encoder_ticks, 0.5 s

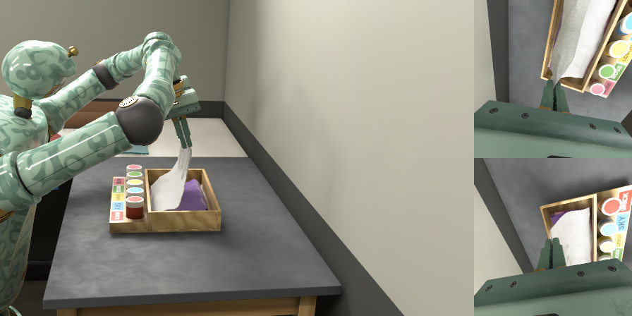R joints 138 5 -81 83 -127 126 -55, 551 33 213, 31 0 -95, -95 0 -31, 3. L joints 142 49 -86 106 -121 126 104, 551 229 214, 29 -1 -96, -96 1 -29, 3. Torso joints 113. Base. Camera 402 -1280 585, 20 94 -29, 98 -19 6
3619,2102,1131,2991,599,3487,1421,3,3665,2602,1071,3257,666,3478,3237,3,113,0,0,2048

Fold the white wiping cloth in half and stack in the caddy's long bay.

3571,2082,1102,2893,618,3457,1360,1,3614,2560,1039,3164,667,3455,3194,5,113,0,0,2048
